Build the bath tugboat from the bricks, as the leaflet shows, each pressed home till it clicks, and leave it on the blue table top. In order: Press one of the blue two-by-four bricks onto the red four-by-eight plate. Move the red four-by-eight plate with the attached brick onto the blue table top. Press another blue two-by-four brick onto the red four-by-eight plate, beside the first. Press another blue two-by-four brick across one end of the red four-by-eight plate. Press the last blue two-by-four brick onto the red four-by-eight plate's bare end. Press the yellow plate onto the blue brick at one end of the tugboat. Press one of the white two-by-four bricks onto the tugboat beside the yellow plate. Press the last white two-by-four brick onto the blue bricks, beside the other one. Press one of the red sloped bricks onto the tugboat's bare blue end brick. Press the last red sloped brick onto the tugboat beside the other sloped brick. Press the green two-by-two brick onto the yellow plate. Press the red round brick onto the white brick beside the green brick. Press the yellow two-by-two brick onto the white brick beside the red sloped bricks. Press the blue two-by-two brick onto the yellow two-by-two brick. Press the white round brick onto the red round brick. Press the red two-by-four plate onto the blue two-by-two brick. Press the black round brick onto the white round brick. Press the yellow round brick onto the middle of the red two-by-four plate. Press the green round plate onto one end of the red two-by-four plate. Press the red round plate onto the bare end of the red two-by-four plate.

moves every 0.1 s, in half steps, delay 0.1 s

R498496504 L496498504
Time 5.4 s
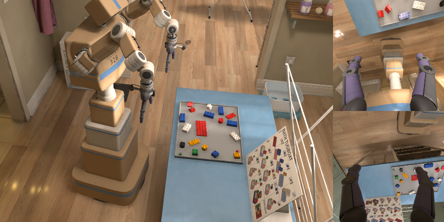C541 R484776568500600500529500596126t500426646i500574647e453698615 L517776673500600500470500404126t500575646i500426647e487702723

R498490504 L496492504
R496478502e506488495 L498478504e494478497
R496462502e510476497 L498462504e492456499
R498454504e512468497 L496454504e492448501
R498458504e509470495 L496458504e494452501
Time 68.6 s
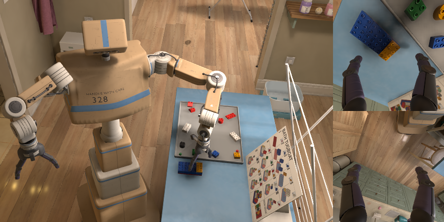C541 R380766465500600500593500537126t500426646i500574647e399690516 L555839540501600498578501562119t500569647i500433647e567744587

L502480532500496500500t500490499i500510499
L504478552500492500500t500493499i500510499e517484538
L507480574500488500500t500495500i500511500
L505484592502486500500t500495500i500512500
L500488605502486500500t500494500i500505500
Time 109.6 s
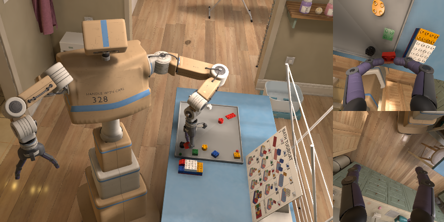C541 R380766465500600500593500537126t500426646i500574647e399691516 L539834561500600501515501401019t500519630i500483631e571744597

L468506401498532498500e462484396
L472510411498530498500
L475512426498524500500
L480514452498516500500
L489514473498510500500
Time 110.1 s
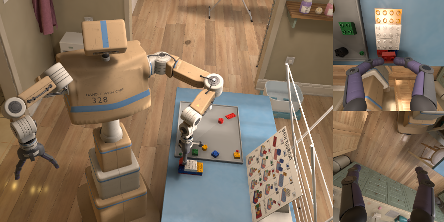C541 R380766465500600500593500537126t500426646i500574647e399691516 L533837540500600501491501400019t500519630i500483631e562743576

L495510489
L498504498
hold
hold
hold
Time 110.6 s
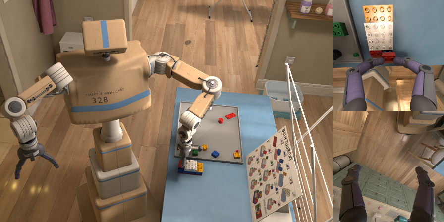C541 R380766465500600500593500537126t500426646i500574647e399691516 L532839538500600500489500401019t500519630i500483631e561744575

L500504504501502506500
L503510506501502510500
L503516506
L500520504498500502500
L500516504
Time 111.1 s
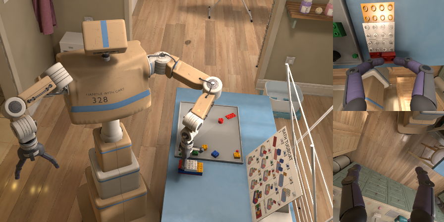C541 R380766465500600500593500537126t500426646i500574647e399691516 L532843539495600501488500401019t500519630i500483631e562747577

L502512504
L501508506
L498506504
L498506502
L498506502t500495497i500508496
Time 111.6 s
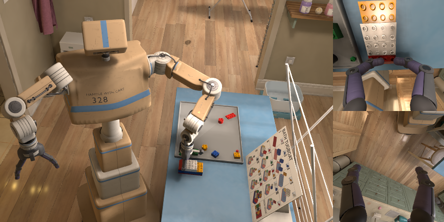C541 R380766465500600500593500537126t500426646i500574647e399691516 L533846539495600500488500401019t500519630i500483631e562748577

L498502502t500498499i500503499
L498498502t500501501i500499501
L498496500t500503501i500497501
L498494500t500504500i500496501
L498488502t500503500
L498486502i500497500
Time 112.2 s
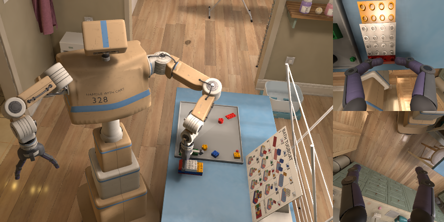C541 R380766465500600500593500537126t500426646i500574647e399691516 L533845539495600500488500401026t500523630i500480631e562748577

L498490502
Lt500499500
L498496502
Lt500494500i500505500
hold
Li500505500
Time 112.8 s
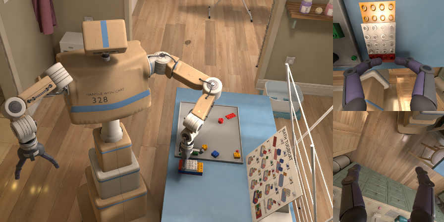C541 R380766465500600500593500537126t500426646i500574647e399691516 L533844539495600500488499401020t500518630i500481631e562747577

Lt500497500i500505500
Li500505500
Lt500497500i500505500
Lt500497500i500505500
Lt500496500
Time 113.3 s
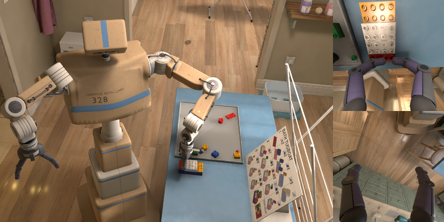C541 R380766465500600500593500537126t500426646i500574647e399691516 L533844539495600500488500401009t500514630i500488631e562747577

Lt500500499i500502499
Lt500498498i500505497
Lt500500499i500502499
Lt500497499i500505498
Lt500495498i500507497
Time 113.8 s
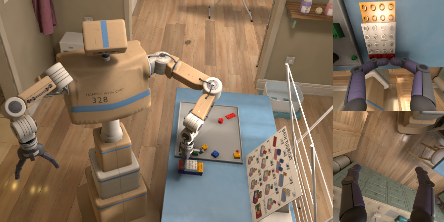C541 R380766465500600500593500537126t500426646i500574647e399691516 L533844539495600500488500401002t500512629i500493629e562747577

Lt500499501i500497501
hold
L496500502
L492502503
L492506503i500499501
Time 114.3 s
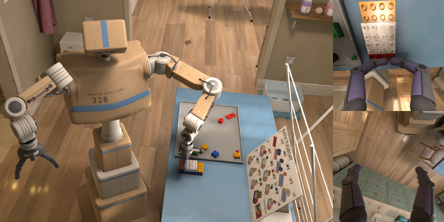C541 R380766465500600500593500537126t500426646i500574647e399691516 L532844539495600500488500401004t500511630i500490630e562748577

L494510503
L496512502
L498516502
L498518502
L500520502
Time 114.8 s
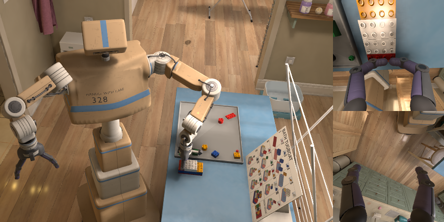C541 R380766465500600500593500537126t500426646i500574647e399691516 L531846539496600500488499401002t500509628i500491628e561749577

L500522504t500499501i500503500
Lt500498500i500506499
L501520506t500497500i500507499
L501518508502500502500
hold
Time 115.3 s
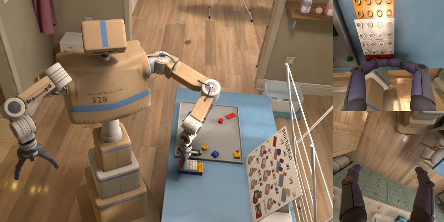C541 R380766465500600500593500537126t500426646i500574647e399691516 L531847538495600500488499401000t500507624i500494625e561750576

hold
L501502510t500500503i500502502
L501490510t500504504i500497503
L501488508t500508504i500491504
L500488504t500508503i500490503
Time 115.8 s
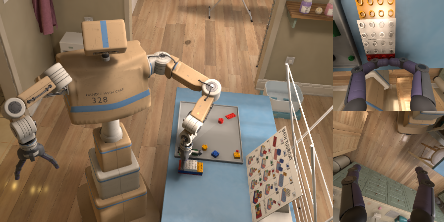C541 R380766465500600500593500537126t500426646i500574647e399691516 L532846539495600500488500401002t500511628i500492628e561749577

L498484502
L501478506t500505501i500493502
L513472523500500498500t500511501i500489501
L525472543
L542480566500498498500
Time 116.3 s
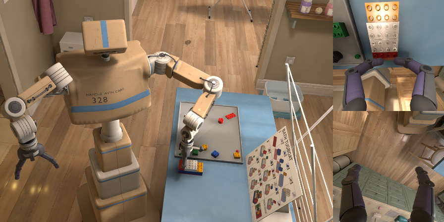C541 R380766465500600500593500537126t500426646i500574647e399691516 L535841544496600500488500401030t500524631i500478631e565746582

L552492581500498496500t500502500
L557504590502498496500t500500499
L555512588502498496500
L547522575502498496500e516500567
L534526554
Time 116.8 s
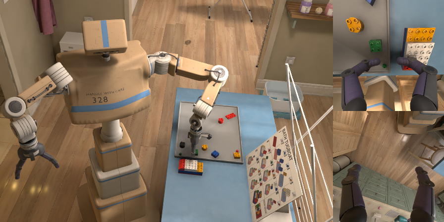C541 R380766465500600500593500537126t500426646i500574647e399691516 L549843564499600500490500401034t500526630i500475631e573745603

L520526532
L508520515500500498500
L501508506
hold
hold
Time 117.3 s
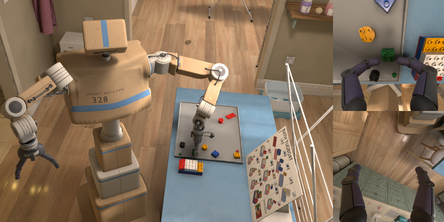C541 R380766465500600500593500537126t500426646i500574647e399691516 L552847569500600500490500401034t500526630i500475631e573746607

hold
hold
L496498498
hold
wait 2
L498508504
